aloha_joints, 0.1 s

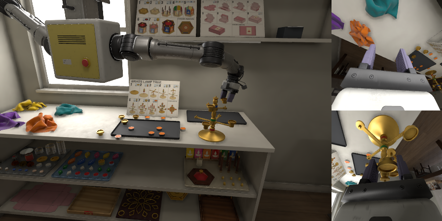R joints 60 86 -79 70 102 -85 -154, 350 -691 248, -18 18 -97, -70 -72 0, 47. L joints 8 126 -30 134 106 -52 -117, 289 460 381, 0 0 -100, 60 -80 0, 52. Torso joints 581. Base. Camera -802 -692 570, 89 30 -35, 32 -95 1
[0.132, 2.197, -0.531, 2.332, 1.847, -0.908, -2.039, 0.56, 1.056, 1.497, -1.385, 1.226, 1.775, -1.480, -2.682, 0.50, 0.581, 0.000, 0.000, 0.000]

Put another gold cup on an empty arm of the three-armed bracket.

[0.130, 2.196, -0.528, 2.332, 1.847, -0.909, -2.039, 0.56, 1.036, 1.513, -1.393, 1.225, 1.785, -1.463, -2.682, 0.45, 0.581, 0.000, 0.000, 0.000]
